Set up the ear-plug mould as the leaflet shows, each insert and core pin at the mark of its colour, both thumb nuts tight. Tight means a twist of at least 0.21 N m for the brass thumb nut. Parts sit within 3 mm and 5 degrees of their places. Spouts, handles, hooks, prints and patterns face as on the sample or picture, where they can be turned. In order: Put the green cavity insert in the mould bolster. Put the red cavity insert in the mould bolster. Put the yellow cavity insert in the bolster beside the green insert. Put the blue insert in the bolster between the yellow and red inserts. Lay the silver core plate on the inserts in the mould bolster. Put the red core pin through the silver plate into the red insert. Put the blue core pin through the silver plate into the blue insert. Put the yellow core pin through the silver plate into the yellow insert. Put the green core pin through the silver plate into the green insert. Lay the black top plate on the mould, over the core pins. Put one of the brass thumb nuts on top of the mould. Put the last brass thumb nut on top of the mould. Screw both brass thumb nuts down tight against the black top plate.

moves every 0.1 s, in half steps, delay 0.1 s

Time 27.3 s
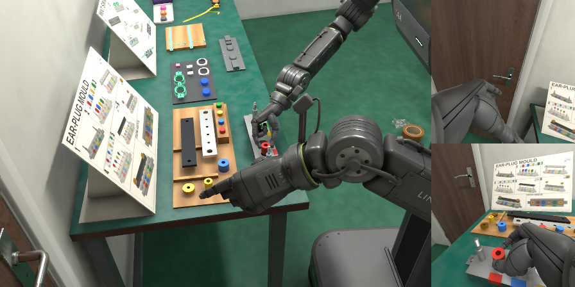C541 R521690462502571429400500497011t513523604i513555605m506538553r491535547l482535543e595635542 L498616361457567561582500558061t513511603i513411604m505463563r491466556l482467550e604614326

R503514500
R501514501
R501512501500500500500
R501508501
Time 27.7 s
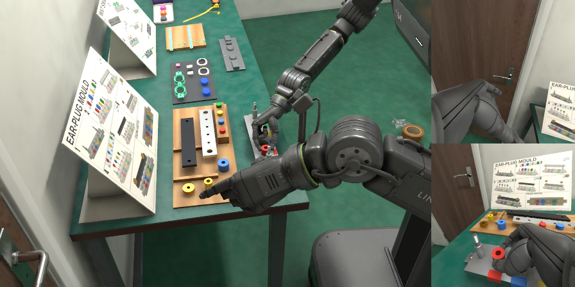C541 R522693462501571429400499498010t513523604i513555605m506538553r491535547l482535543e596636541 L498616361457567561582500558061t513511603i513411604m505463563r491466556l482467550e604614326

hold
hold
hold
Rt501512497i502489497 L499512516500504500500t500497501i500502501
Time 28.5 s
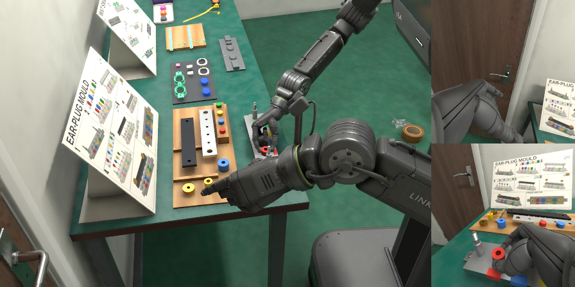C541 R522693462501571429400500498013t513522605i512557605m506538553r491535547l482535543e596636541 L497622366460568562584500554046t513501605i513422606m505463563r491466556l482467550e601617328

Rt500498500i500502500 L479592594494522497500t500488500i500508499
Rt500495500i500505500m500500501r500500501l500500501 L478594595494522497500t500488500i500512500
R501496501i500504500m500499505r500498503l501498502 L479596597494522500500t500488499i500512500m500500499r500500499l500500499
R503482503t500497500m500500505r500499505l500499504 L479596597494522500500t500501500i500501500m501500500r500500499l501500500
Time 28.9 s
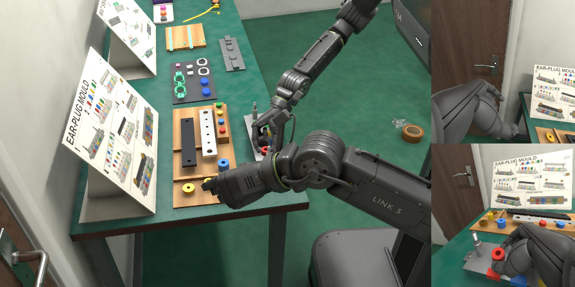C541 R521693462501571429400500498018t513518605i512560605m506537554r491535548l482535543e596636541 L493638382469570564590500543025t513487605i513434605m505463563r491466556l482467550e595626336

R503464508m500500505l500499503 L479596597493522499500t500499500i500502500r500499500
R503436517m500500505r500500502 L478596595494522497500t501486497i501517496m500500499r500500499l500500499
R502418524r500500502l500500503 L479596597494522497500t500499500i500502500m499500500r500500501l500500501
R500418520 L479596597494522497500t500491499i500508499r500500499l500500499
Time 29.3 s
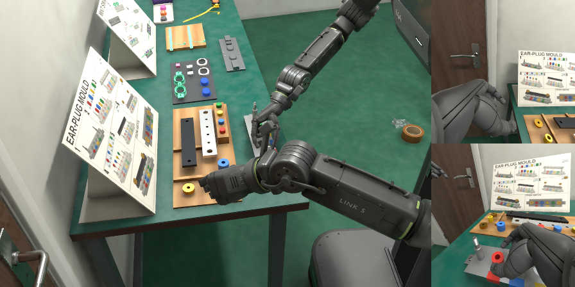C541 R522686464501571429400500498020t513516605i512562605m506537561r491534552l482533547e597633545 L489655398478573565595501531011t513478603i513445604m505464562r492466555l482467549e588633346

R502434513r500500502 L479596597493522499500t499506501i499492501m500500501r500500501l500500501
R501458504r500500502 L478596592493520499500i499495501
Rl500500501 L479592588494520497500
Rm500500501 L484576574496516499500
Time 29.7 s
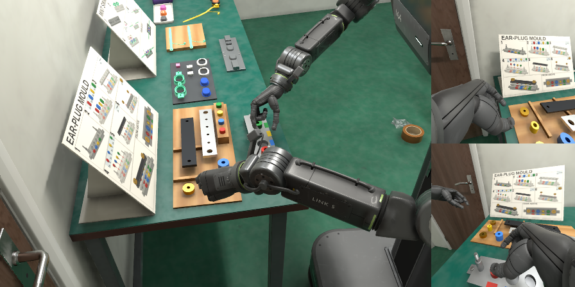C541 R522676466501571429400500498020t513516605i512562605m506537562r491534555l482533549e597630549 L485671414487575565598501519018t512482604i513439605m505464563r492466556l482467550e580638357

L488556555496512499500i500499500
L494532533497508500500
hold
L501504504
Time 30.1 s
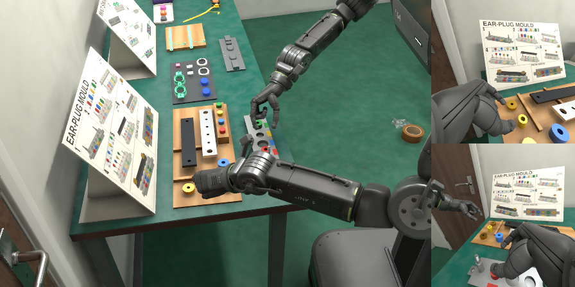C541 R521676466501571429400500498020t513516605i512562605m506537562r491534555l482533550e597630549 L483680423493577564599500511020t512483604i513438605m505464563r492466556l482467550e576639363

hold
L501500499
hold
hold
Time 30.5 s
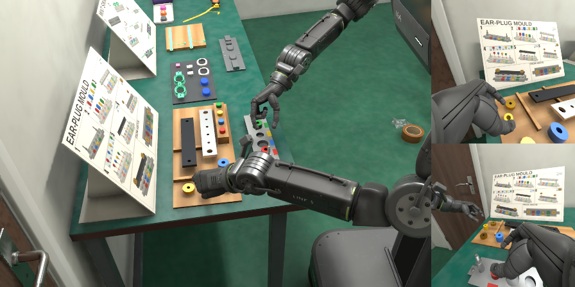C541 R521676466501571429400500498020t513516605i512562605m506537563r491534555l482533550e597630549 L483681423493577564599500511020t512483604i513438605m505464563r492466556l482467550e576639363

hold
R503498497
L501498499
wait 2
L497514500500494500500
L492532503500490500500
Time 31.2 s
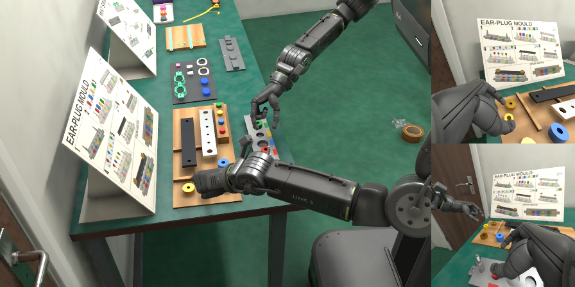C541 R522676466501571429400500498020t513516605i512562605m506537563r491534555l482533550e597630549 L483681423493577564599500511020t512483604i513438605m505464563r492466556l482467550e576639363

L486550509500486500500
L485558510500486500500
L489554509500488500500
L496542507
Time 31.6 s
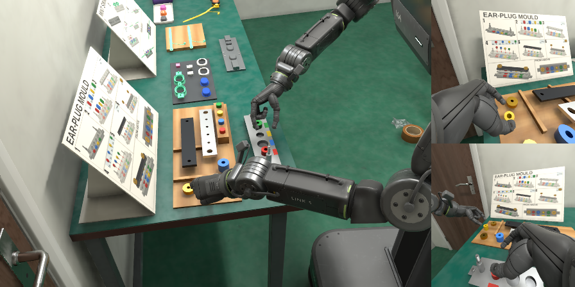C541 R522676466501571429400500498020t513516605i512562605m506537563r491534555l482533550e597630549 L481689425488577563598500518020t512483604i513438605m505464563r492466556l482467550e575641370

L499524504
L501510501
hold
hold
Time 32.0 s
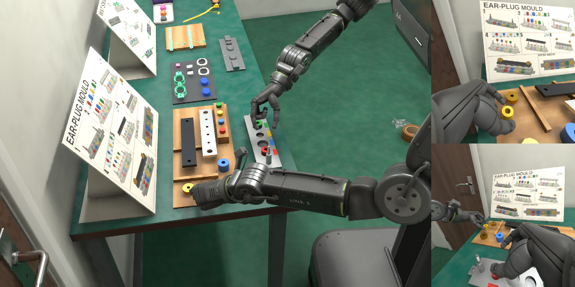C541 R522676466501571429400500498020t513516605i512562605m506537563r491534555l482533550e597630549 L480693425487577563598500521020t512483604i513438605m505464563r492466556l482467550e575642372

R500494514500506500500 Lt500497500i500503500
R498488531500512500500 Lt500495500i500505500
R495478557500522500500 Li500505500
R493470577500530500500e548482522 Lt500496500i500506500
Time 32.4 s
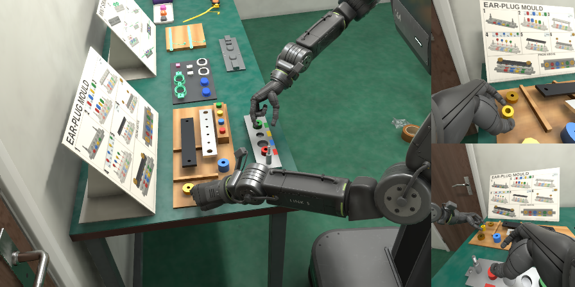C541 R521674470497570429400500504020t513516605i512562605m506537563r491534555l482533550e601629550 L480694425487577563598500521014t512480604i513442605m505464563r492466556l482467550e575642372

R490464594499538501500e557478522 Lt500496500i500506500
R491462602499540501500e560478519 Li500506500
R491460602499542501500e561482512 Lt500501500i500503500
R490462596500540500500 Lt501495499i501506498m500500499r500500499l500500499
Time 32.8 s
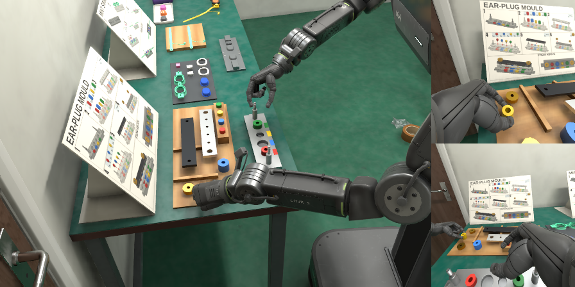C541 R519668487482570431403500525020t513516605i512562605m506537563r491534555l482533550e610625554 L480693425487577563598500521011t512478605i513446606m505464563r492466556l482467550e575642372

R493470579500534500500 Lt501488497i502511496m500500497r500500497l501500498
R495478559500526500500 L501496499t501484495i502514495
R498486534 L501482499m500500497l501500498
L504466504t501484495m500500497r500500498l501500498
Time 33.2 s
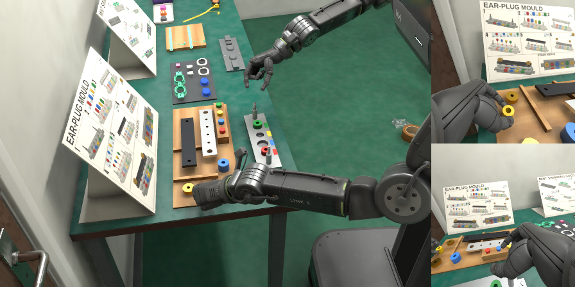C541 R517664499471570435409500541020t513516605i512562605m506537563r491534555l482533550e617624554 L480693425487577563598500521008t512476604i513448605m505463560r492466553l483467548e575642372

L520450525500508500500t502485496r500500498
L538442553500516500500i502514495m500500497r500500498l500500498
L557448580500522500500
L568460596500526500500m500500497r500500498l500500498e511506505
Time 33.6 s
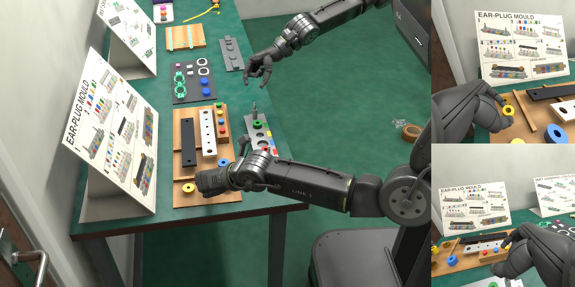C541 R517663499470570435409500542020t513516605i512562605m506537563r491534555l482533550e617624554 L485684433491577563599500514008t513476604i513448605m505463556r492467551l482467546e578643372

L574474605503530500500e507508513
L577486607503532500500m500500498r500500498l500499498e506508520
L578494609503532500500e505508527
L578498609500532500500
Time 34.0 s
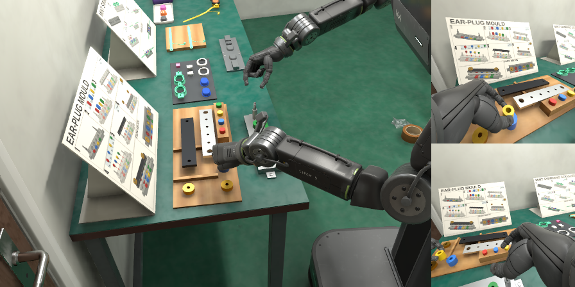C541 R517663499470570435409500542020t513516605i512562605m506537563r491534555l482533550e617624554 L498681451502576564600500497008t513476604i513448605m505463554r492467549l482466544e579644375

L577500610500530500500m500499499r500499499l500499499
L576504609500530500500
L576512606501530499500
L571520599501530499500
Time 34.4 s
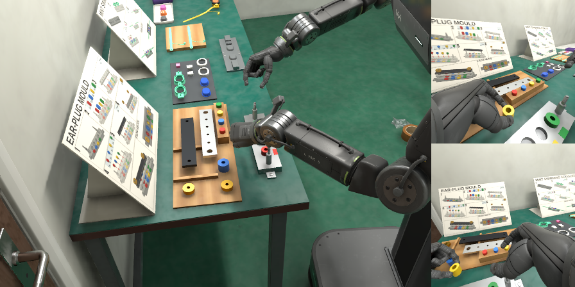C541 R517663499470570435409500542020t513516605i512562605m506537563r491534555l482533550e617624554 L511682469513577563598500479009t513476604i513448605m505462553r492466548l482465543e580646382

L555530575500522500500r499499499
L536534546500514500500
L519528521
hold
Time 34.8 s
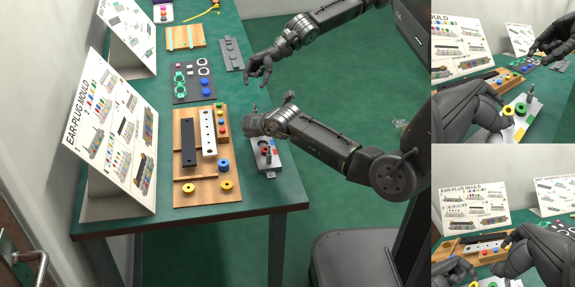C541 R517663499470570435409500542020t513516605i512562605m506537563r491534555l482533550e617624554 L518688480520577561595500469009t513476604i513448605m505462553r491465547l482465543e579646388

hold
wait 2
L501502496503500500500
L500506492
L500506492503502500500
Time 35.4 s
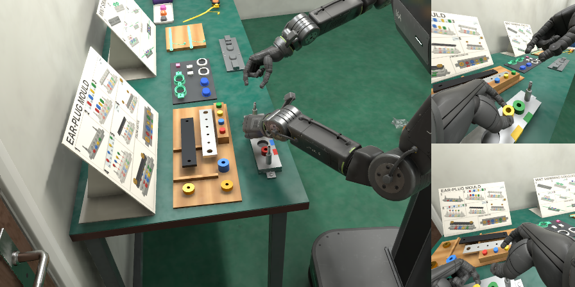C541 R517663499470570435409500542020t513516605i512562605m506537563r491534555l482533550e617624554 L518689480520576562595500469009t513476604i513448605m505462553r491465547l482465543e579646388

hold
L503500497
hold
hold
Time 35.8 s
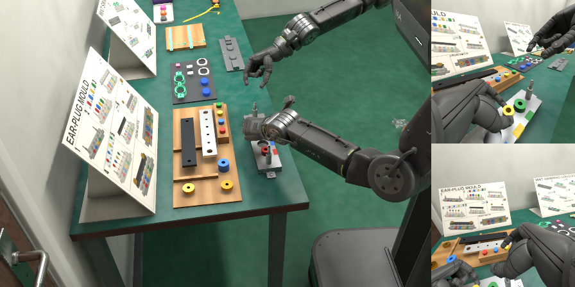C541 R517663499470570435409500542020t513516605i512562605m506537563r491534555l482533550e617624554 L518689479521576562595500468009t513476604i513448605m505462553r491465547l482465543e579646387

hold
L501504499
L501508499500498500500
L501512499
L501514499
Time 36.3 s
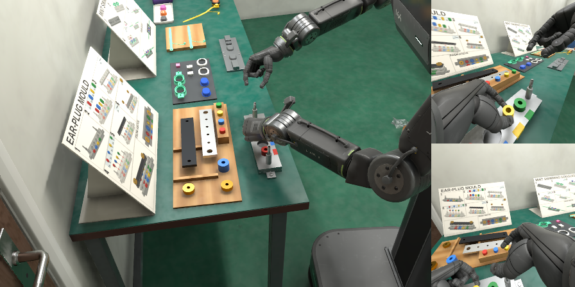C541 R517663499470570435409500542020t513516605i512562605m506537563r491534555l482533550e617624554 L518690479521576562595500469009t513476604i513448605m505462553r491465547l482465543e579646387

L501514499
L501512499
hold
hold
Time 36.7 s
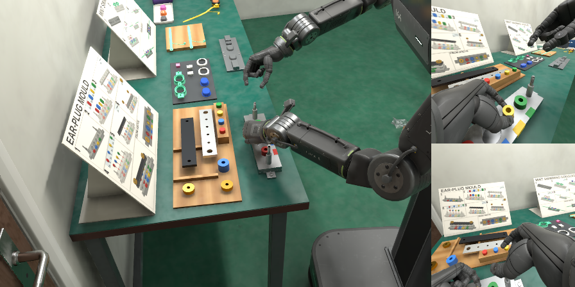C541 R517663499470570435409500542020t513516605i512562605m506537563r491534555l482533550e617624554 L518693479520576562595500469009t513476604i513448605m505462553r491465547l482465543e579646388

hold
hold
Rt500496500i500504500 Lt500492498i501507498
Lt499500500i500501500
Lt500501500i500499500
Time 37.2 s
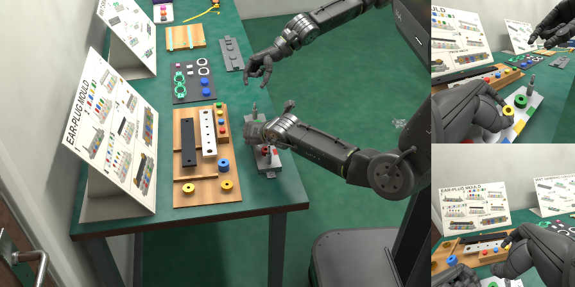C541 R517663499470570435409500542024t513514605i512565605m506537563r491534555l482533550e617624554 L518693479520576562595500469010t512477604i513447605m505462553r491465547l482465543e579646388

Rt500498500 Lt500501500i500499500
Ri500501500 Lt500502500i500498500
Lt500502500i500497500
Lt500505500i500494500m500501503r500501503l500500502
Lt500503500m500501506l500501503
Lm500501506r500501506l500502505
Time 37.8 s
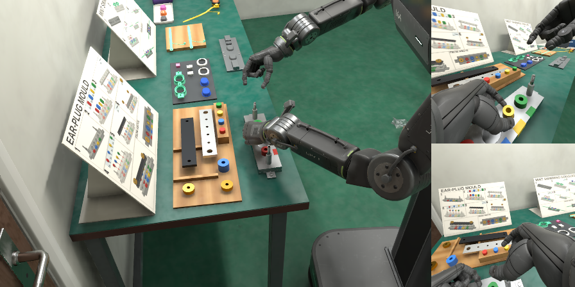C541 R517663499470570435409500542027t513512605i512566605m506537563r491534555l482533550e617624554 L518693479520576562595500469017t512481604i513442605m505463555r491466549l482465544e579646388

Lm500500505
L503490497m500500504l500500502
L501472493m500500502r500500502l501500501
R497502492 L498446479m500500502l501500501
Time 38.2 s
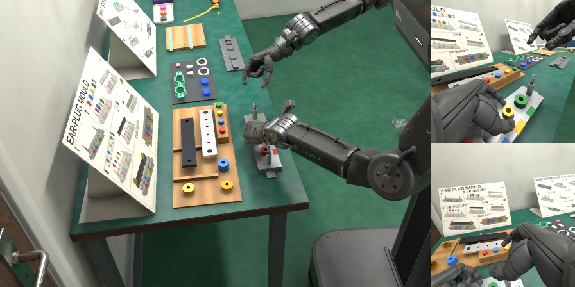C541 R517663499470570435409500542027t513512605i512566605m506537563r491534555l482533550e617624554 L518692479520576562595500469018t512482604i513439606m505464561r491466554l481467548e579646387

R491506478503500500500 L495422459500496500500
R479516458506500497500 L497412434500492500500r500500501l500500501
R466524434510500496500 L500414411501484499500l500500501
R457532415511500494500 L502434391501478499500e539496419
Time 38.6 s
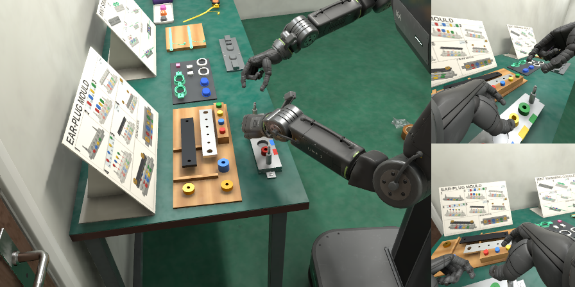C541 R515666495471571436409500542027t513512605i512566605m506537563r491534555l482533550e613629549 L517680472518576563596500472018t512482604i513439606m505464562r491467555l482467549e582646379

R452536403514498494500 L505460377500474500500
R449538398514498494500 L506480370500472500500
R449540398517498494500 L507492368500472500500
R449540398515498493500 L506498381500474500500
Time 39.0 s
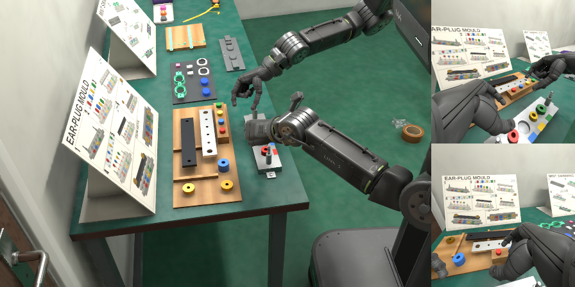C541 R506672480474577442409500541027t513512605i512566605m506537563r491534555l482533550e602641533 L517673452509576565599499487018t512482604i513439606m505464562r491466555l482467550e591645365

R450538402515498493500e427534405 L505500402500480500500
R456532413513498496500e435522418 L504500435500486500500
R465524433511500497500 L502500466
R478516457
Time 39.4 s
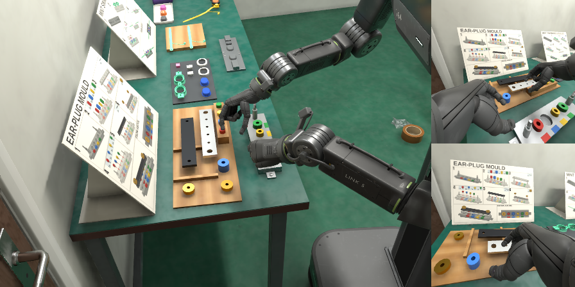C541 R498679464478583448408500540027t513512605i512566605m506537563r491534555l482533550e591646519 L518673436502576566600499498018t512482604i513439606m505464562r491466555l482467550e598642357

hold
R498502493
hold
hold
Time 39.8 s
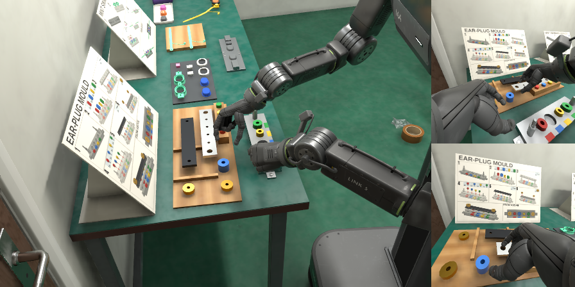C541 R495681460478584450408500540027t513512605i512566605m506537563r491534555l482533550e589647516 L518673435501576566600499499018t512482604i513439606m505464562r491466555l482467550e598642357

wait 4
R503500503 L503498503
hold
hold
R501498501
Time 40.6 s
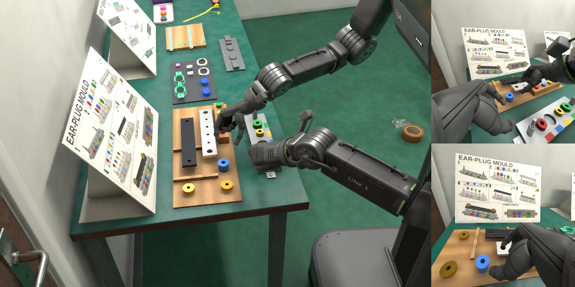C541 R496681460478584450408500540027t513512605i512566605m506537563r491534555l482533550e590647516 L518673436501576565600499499018t512482604i513439606m505464562r491466555l482467550e598642357

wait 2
R497512486
R491528472500498500500
R487546459
R485554455e472502462
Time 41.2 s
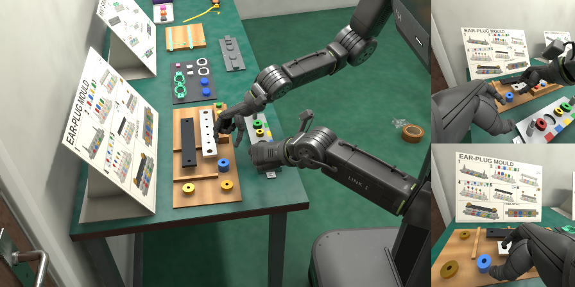C541 R495684458478584450408500540027t513512605i512566605m506537563r491534555l482533550e588647512 L518673436501576565600499499018t512482604i513439606m505464562r491466555l482467550e598642357

R488552463e470498477
R493542479e476496488
R497526492
hold
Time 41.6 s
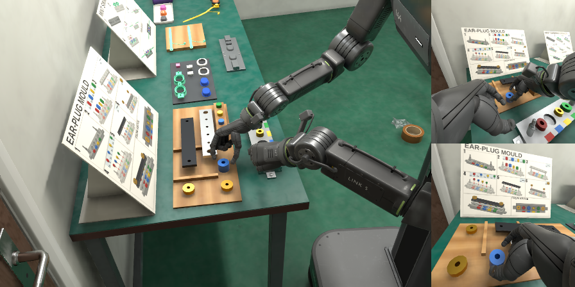C541 R492692452478584450408500539027t513512605i512566605m506537563r491534555l482533550e584647509 L518673435501576566600499499018t512482604i513439606m505464562r491466555l482467550e598642357

hold
hold
hold
Rt500505500i500495500
hold
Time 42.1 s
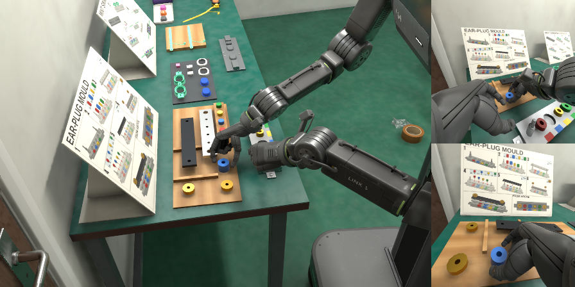C541 R492693452478584450408500539027t513512605i512566605m506537563r491534555l482533550e584647509 L518673436501576565600499499018t512482604i513439606m505464562r491466555l482467550e598642357

Rt500505500i500495500
Rt500505500i500494500
Rt500505500i500494500
Rt500505500i500494500
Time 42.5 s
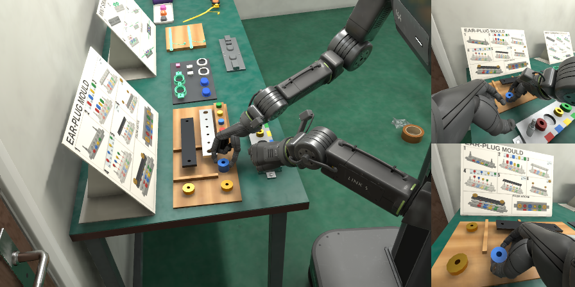C541 R492693452478584450408500539017t513518605i512560606m506537563r491534555l482533550e584647509 L518673436501576565600499499018t512482604i513439606m505464562r491466555l482467550e598642357

Rt500503499i501496499
Rt501509498i502491498m500500498r500500499l501500499
Rt501514496i502485496m500500497r500500497l501500498
Rt501515496i502485496
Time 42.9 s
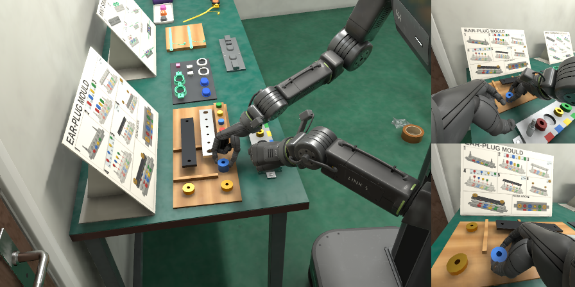C541 R492693452478584450408500539015t513520604i513558606m506537561r491534554l482533549e584647509 L518673436501576565600499499018t512482604i513439606m505464562r491466555l482467550e598642357

R503490500t501516496i502484495m500500497l501500498
R503472500r500500498l500500498
R519462512500494500500m500500497r500500498
R543462533500484500500r500500498l500500498
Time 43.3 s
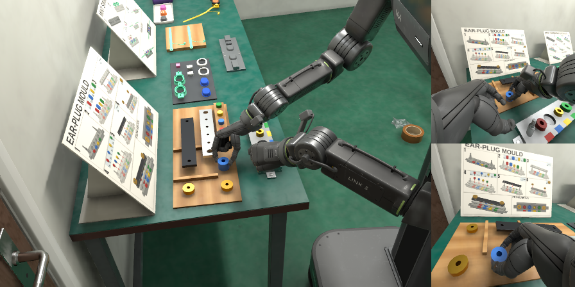C541 R493690452479584450408500539015t513520604i513557605m506537558r492534551l482533546e585647510 L518673436501576566600499499018t512482604i513439606m505464562r491466555l482467550e598642357

R572472555500474500500
R593480570500466500500t502516496m500500497r500500498l500501498
R603486577500462500500e548450641
R606490577500460500500
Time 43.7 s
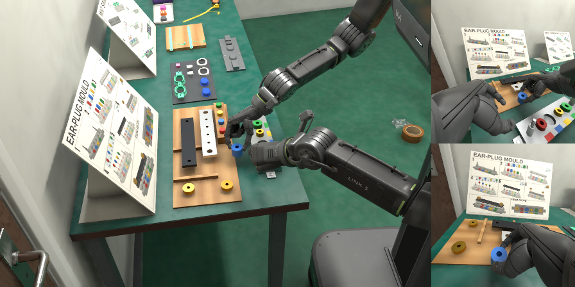C541 R506686462487584447403500523015t513520604i513557605m506537554r492534549l482534544e592642529 L518673436501576566600499499018t512482604i513439606m505464562r491466555l482467550e598642357

R592500566499466499500m500501498r500501498l500501499
R566516547499474499500
R540522528
hold
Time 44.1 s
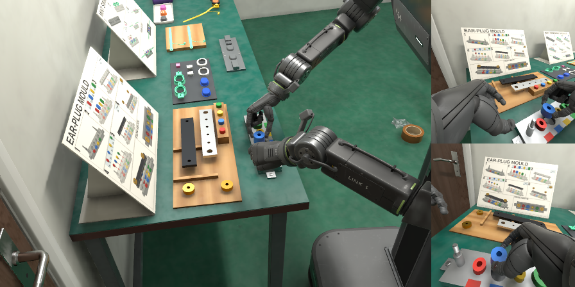C541 R519688471496584446400500507015t513520604i513557605m506538553r492535547l482535543e598634544 L518673436501576565600499499018t512482604i513439606m505464562r491466555l482467550e598642357

hold
R503502500r500501499l500500499
hold
hold
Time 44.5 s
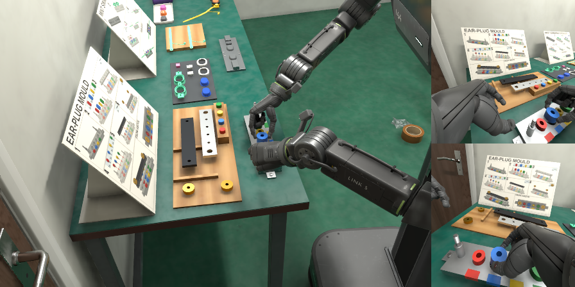C541 R520689472497584445400500506015t513520604i513557605m506538553r492536547l481535542e598634544 L518673436501576565600499499018t512482604i513439606m505464562r491466555l482467550e598642357

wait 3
R501498499
hold
hold
R504500499
hold
hold
R504498499500498500500
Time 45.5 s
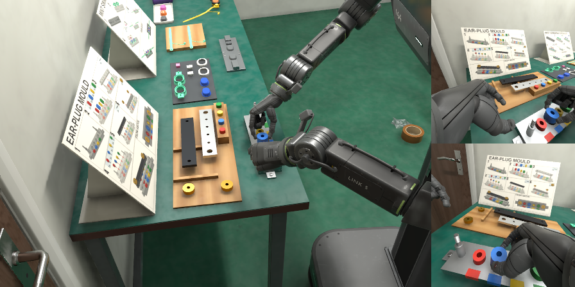C541 R520689471497584445400500506015t513520604i513557605m506538553r492536547l481535542e598634544 L518673436501576565600499499018t512482604i513439606m505464562r491466555l482467550e598642357

hold
hold
hold
R501504501501502501500
R501510501
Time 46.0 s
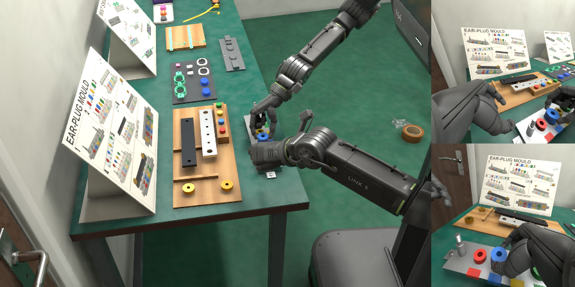C541 R520689471497584446400500505015t513520604i513557605m506538553r492536547l481535542e598634544 L518673436501576565600499499018t512482604i513439606m505464562r491466555l482467550e598642357

R501514501
R503516500
R503516500
R503514500
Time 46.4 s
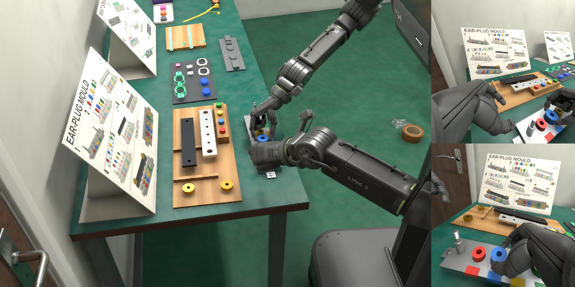C541 R520692472496584446400500506015t513520604i513557605m506538553r492536547l481535542e599635543 L518673436501576565600499499018t512482604i513439606m505464562r491466555l482467550e598642357

hold
hold
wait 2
Rt501508498i501492498
Rt499500500i500500501
